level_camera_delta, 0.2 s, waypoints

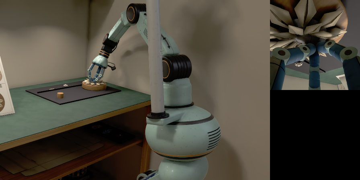R -208 456 1888, -32 90 -29, -8 -33 -94, 5, tips 0 -8 144, 11 5 146, -11 5 146. Base. Camera 518, 2 25 97, 100 -9 0

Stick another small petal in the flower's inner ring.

R500502500497500501496t500498501i497500500m503500500 B500500500
